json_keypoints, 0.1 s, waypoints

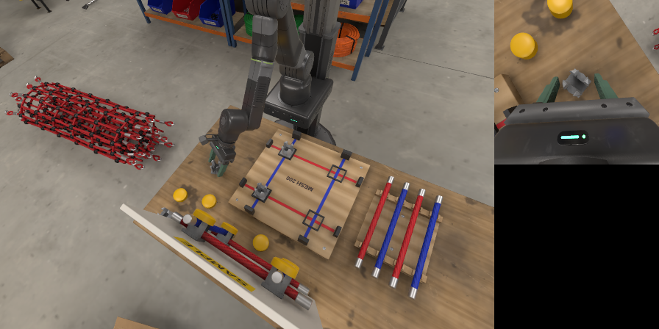R 612 -61 26, 46 -23 -86, -45 -89 0, 69. Base. Camera 887 381 817, -37 -37 -85, -54 83 -12
{"arm": {"points": [556.4, -33.4, 128.8, 631.5, -21.6, 26.0, 591.9, -100.7, 26.0]}, "base": [0.0, 0.0, 0.000]}

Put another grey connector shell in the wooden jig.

{"arm": {"points": [556.4, -34.0, 130.5, 621.9, -39.0, 27.1, 600.8, -82.7, 27.3]}, "base": [0.0, -0.5, 0.000]}
